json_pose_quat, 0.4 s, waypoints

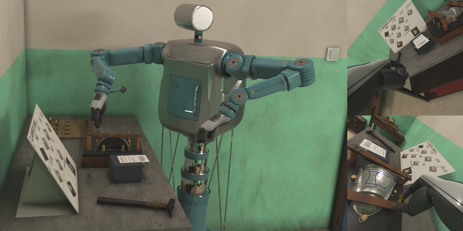R 503 -154 978, 0 0 -100, 90 44 0, 3, tips 15 34 124, 16 59 126, 6 45 63. L 379 359 988, 0 0 -100, -95 30 0, 0, tips 33 -78 95, 29 -110 121, 5 -40 64. Base. Camera 1661 1331 1535, -72 -65 -26, -68 73 6
{"right": {"position": [0.503, -0.154, 0.978], "rotation": [0.001, -0.529, -0.848, 0.001], "gripper": 0.003, "thumb": [0.015, 0.034, 0.124], "index": [0.016, 0.059, 0.126], "middle": [0.006, 0.045, 0.063]}, "left": {"position": [0.379, 0.359, 0.988], "rotation": [0.000, -0.591, 0.807, -0.001], "gripper": 0.000, "thumb": [0.033, -0.078, 0.095], "index": [0.029, -0.110, 0.121], "middle": [0.005, -0.040, 0.064]}, "base": [0.000, 0.000, 0.000]}

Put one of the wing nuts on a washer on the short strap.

{"right": {"position": [0.503, -0.155, 0.969], "rotation": [0.001, -0.529, -0.848, 0.005], "gripper": 0.000, "thumb": [0.017, 0.045, 0.121], "index": [0.018, 0.050, 0.122]}}
